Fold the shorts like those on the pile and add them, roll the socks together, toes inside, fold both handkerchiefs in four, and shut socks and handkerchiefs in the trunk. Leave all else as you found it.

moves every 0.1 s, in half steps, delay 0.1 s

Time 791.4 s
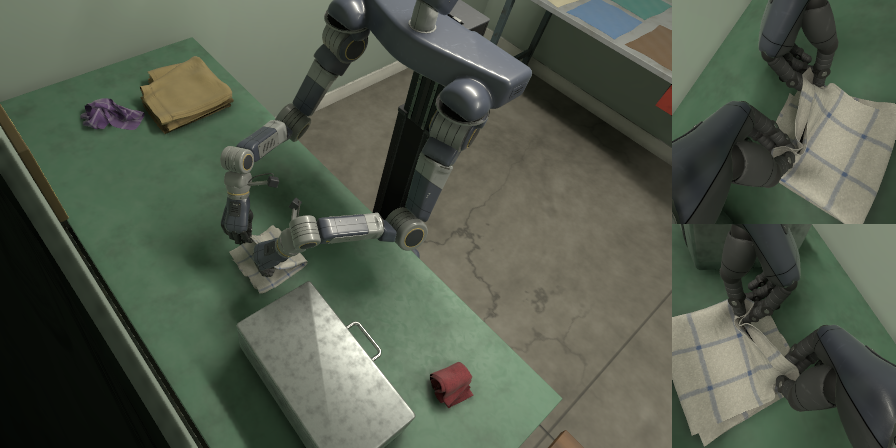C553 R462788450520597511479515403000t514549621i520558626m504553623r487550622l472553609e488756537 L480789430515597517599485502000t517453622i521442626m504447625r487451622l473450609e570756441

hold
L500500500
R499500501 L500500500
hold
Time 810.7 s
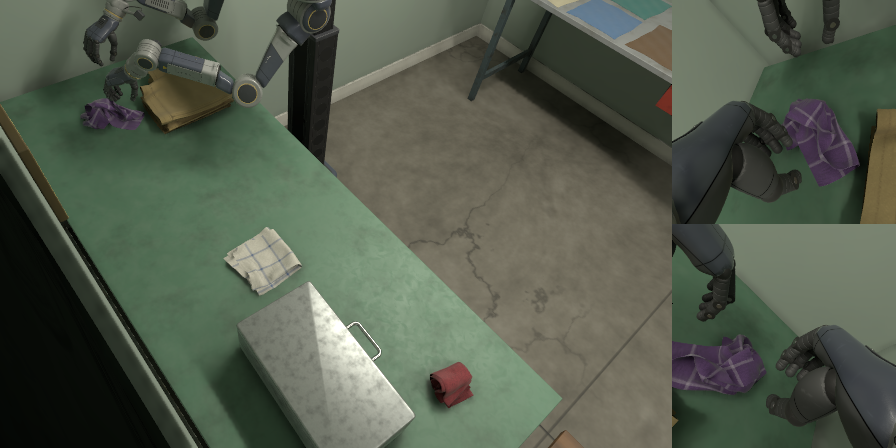C553 R327762605490599487440483422030t515524625i521569625m504569626r487570622l472572609e399760667 L348773572493600502597508478029t515475624i521431625m504431625r487430622l473428609e452744557

R514498513500504500500 L485540500499490493500
R512498512497502501500 L487538499500492496500
R512498512497502503500 L489540499498494495500
R514500513498504504500 L491542500498494495500
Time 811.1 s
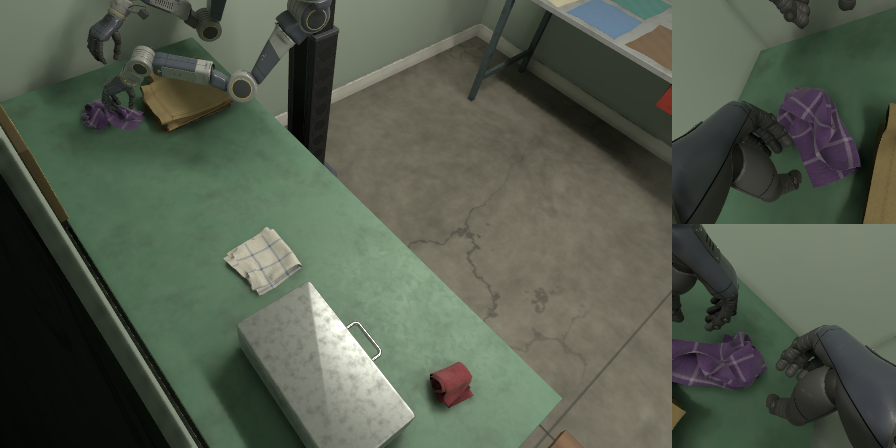C553 R329762607489598486438482423030t515524625i521569625m504569626r487570622l472572609e402761667 L345782572498600501599502485029t515475624i521431625m504431625r487430622l473428609e449742559

R514500513 L492542503500494496500
R512498512497502501500 L493542501500494496500
R510498511497502501500 L493538501498494495500
R507500508499502502500 L497524501
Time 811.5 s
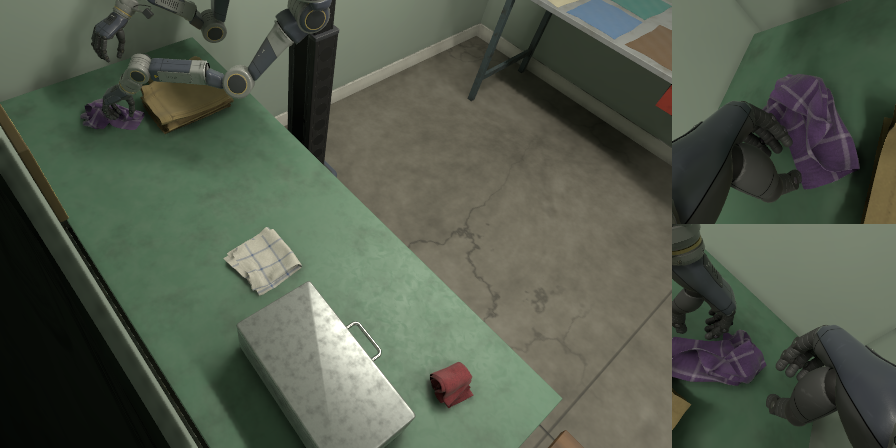C553 R331762610487598484437480425030t515524625i521569625m504569626r487570622l472572609e407763668 L343791572503600500599497489029t515475624i521431625m504431625r487430622l473428609e445741562

L502506501
R504498500
hold
hold
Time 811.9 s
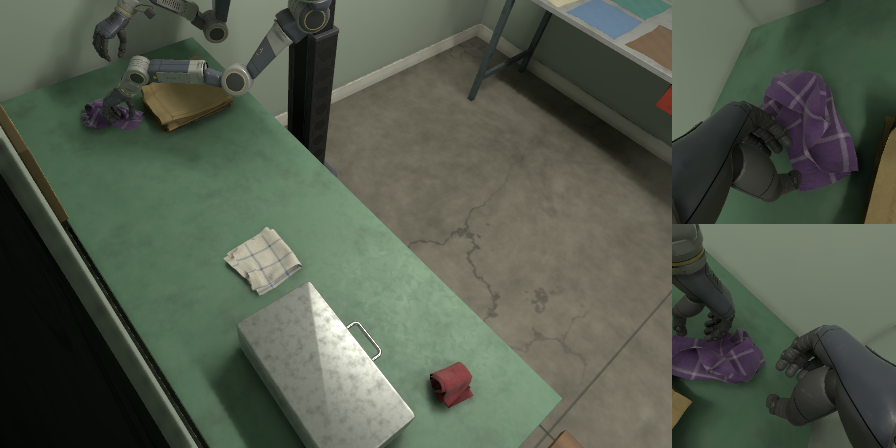C553 R332762611486598484437479426030t515524625i521569625m504569626r487570622l472572609e408763669 L342793572503600500599496490029t515475624i521431625m504431625r487430622l473428609e444740563

hold
L503506499
L503514497
L502516496
L502516496
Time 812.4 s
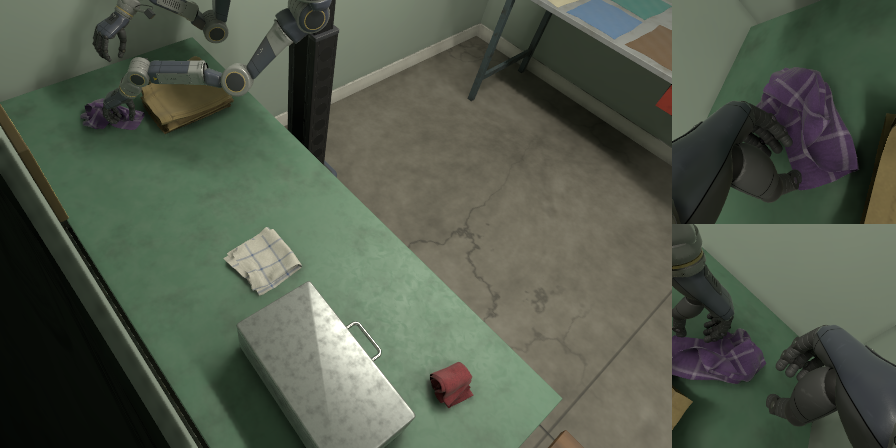C553 R332762611486598484437479426030t515524625i521569625m504569626r487570622l472572609e408763669 L342795572504600499599496490029t515475624i521431625m504431625r487430622l473428609e444740564

L503516497
L503516499
L503516499
L503514499
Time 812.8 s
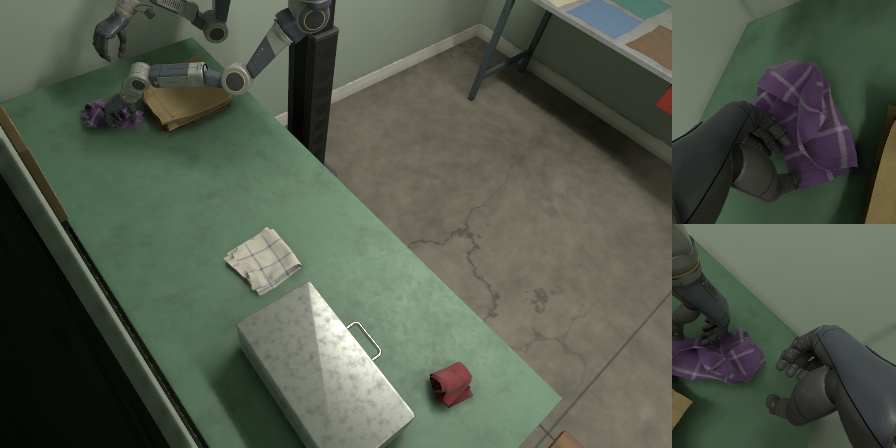C553 R332762611486598484437479426030t515524625i521569625m504569626r487570622l472572609e408763669 L342799571504600500599496490029t515475624i521431625m504431625r487430622l473428609e444740565

L504508500
L504502502
hold
hold
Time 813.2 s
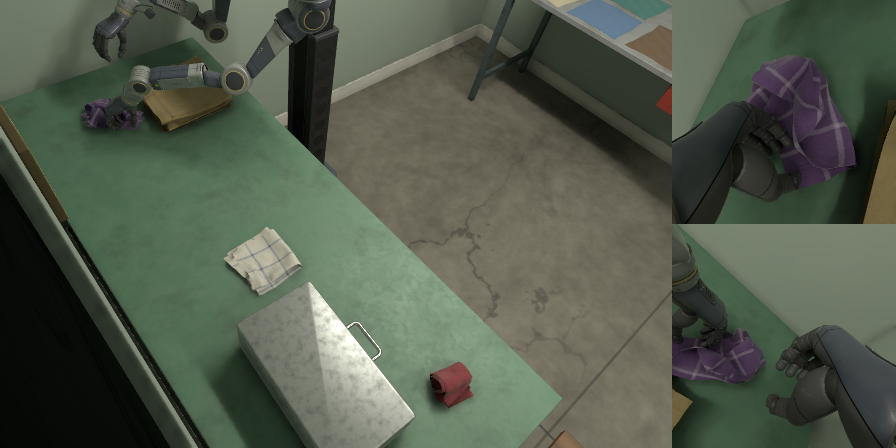C553 R332762611486598484437479426030t515524625i521569625m504569626r487570622l472572609e408763669 L342801571503600500599497490029t515475624i521431625m504431625r487430622l473428609e444740565

hold
L504502500
L504504500
L504508500
Li499499500
L504508500
L504510500
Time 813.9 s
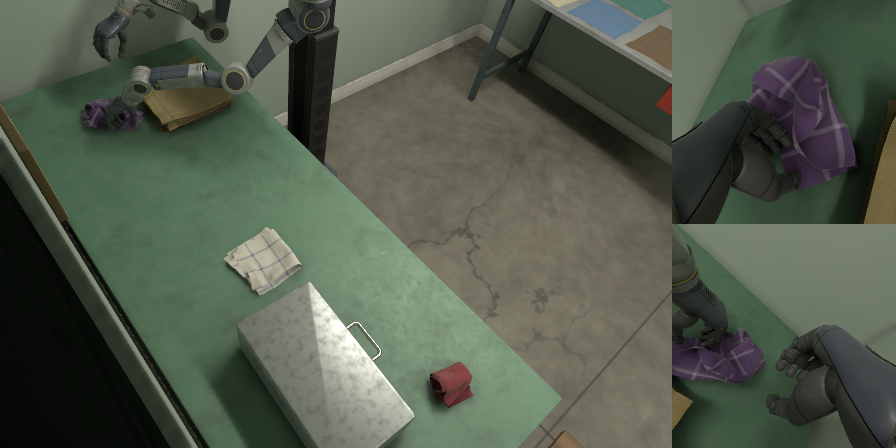C553 R332762611486598484437479426030t515524625i521569625m504569626r487570622l472572609e408763669 L342802571503600500599497490028t515475624i521432625m504432625r487430622l473428609e444740565

hold
Li500497501m501498501
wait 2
L507508499t500497499i500499500m500499500r500506500l500506500
Lt501491498i500502500m499501500
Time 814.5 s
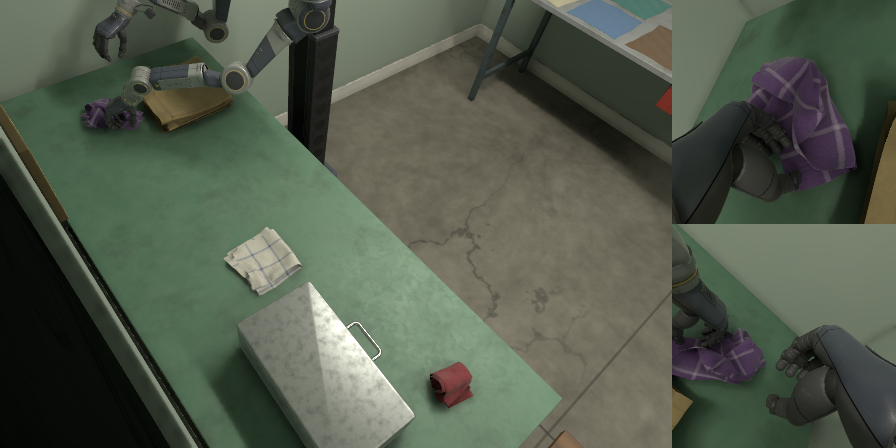C553 R332762611486598484437479426030t515524625i521569625m504569626r487570622l472572609e408763669 L342802571502600500599498490028t515475624i521433625m505432625r487430622l473429609e443740565

Lt500498500i500501500r500501500l500501500
Lt500497499r500501500l500501500
L507510499t500492498i500504499m500502499r500502500l500502500
Lt501489497i500505499m500503499
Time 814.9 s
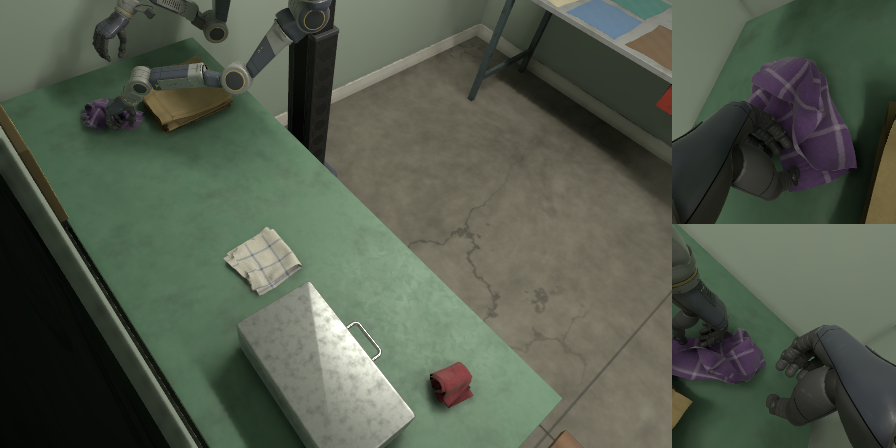C553 R332762611486598484437479426030t515524625i521569625m504569626r487570622l472572609e408763669 L341802571502600500599498490021t515470623i521434625m504433625r487435622l472433609e443740565

Lt500504501i500498501m500499501
Lt500500501i500500501m500500501r500501500l500501500
Lt499508503i500498502r500498500l500498500
Lt500499500i500499501r500501500l500501500
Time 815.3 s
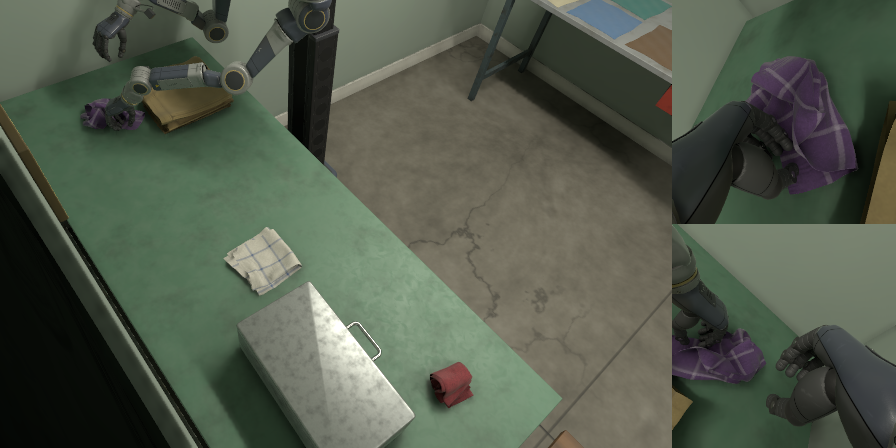C553 R332762611486598484437479426030t515524625i521569625m504569626r487570622l472572609e408763669 L341802571502600500599498490016t516467623i521437624m504435624r487437622l472435609e443740565

Lt501491498i500503500m500502500r500502500l500502500
Lt501489497i500503499m500503500r500504500l500503500
Lt501489497i500505499m500503500l500502500
Lt500494498m500503499r500502500l500502500
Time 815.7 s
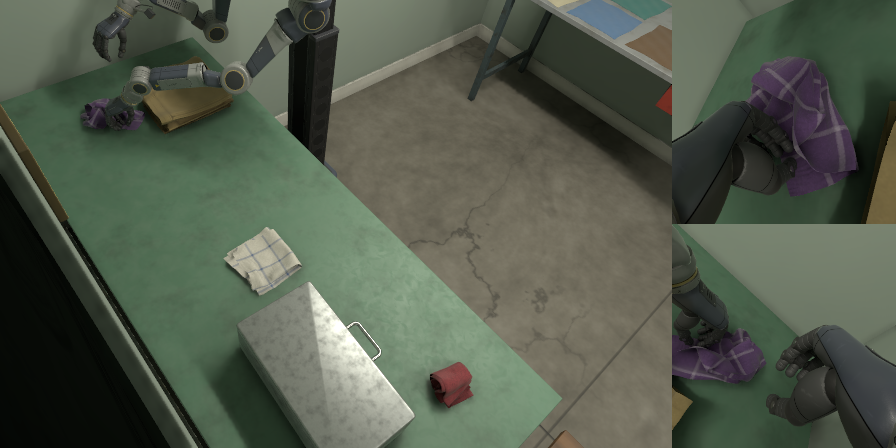C553 R332762611486598484437479426030t515524625i521569625m504569626r487570622l472572609e408763669 L341802571502600500599498490005t516459622i521440624m504438624r487439622l472437609e443740565

Lt499509503i500495501m500498501
L509508500t499505502i500498501m500499501r500501500l500502500
Lt499509503i501498502m500500502r500498500l500499500
L507510499501498498500t500500501i500497501m500499501r500501500l500501500
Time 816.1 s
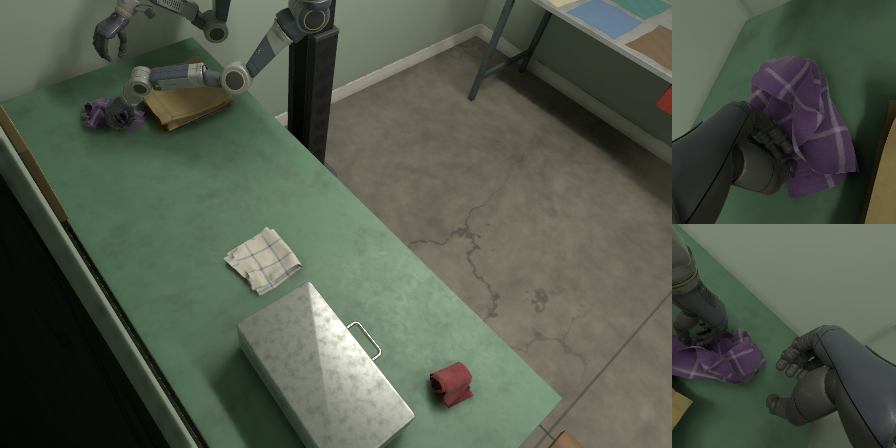C553 R332762611486598484437479426030t515524625i521569625m504569626r487570622l472572609e408763669 L342802571502600500599498490007t516462623i520441624m504439624r487441622l472439609e443740565

L507510499t500493498i500501500m500501500
Lt500503500i500497501m500500501r500499500l500498500
Lt500501500i500497501m500499501r500501500l500501500
Lt500496499i500500501m500500501
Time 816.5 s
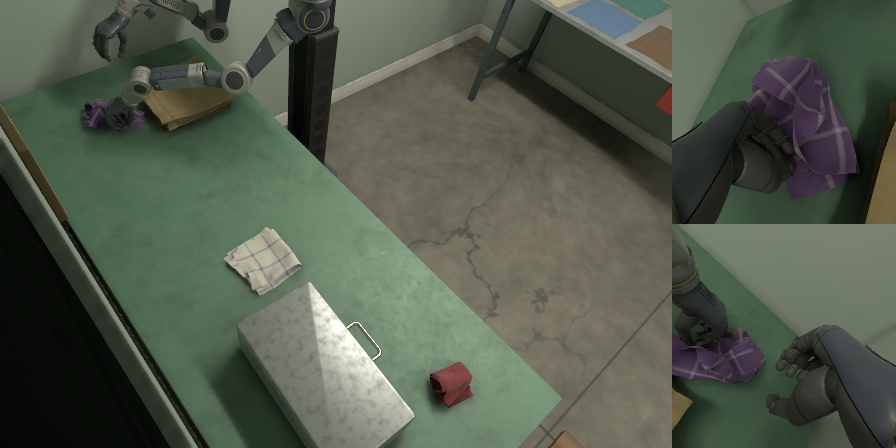C553 R332762611486598484437479426030t515524625i521569625m504569626r487570622l472572609e408763669 L341802571502600500600498491006t515462623i521442624m504440624r487440622l472438609e443740565

Lt501485496i500504499m500502500
Lt502482493i500506498m500503499
Lt502482492i500509497m500505498r500502500l500502500
L509508500t499510504i500498502m500500502r500501500l500501500
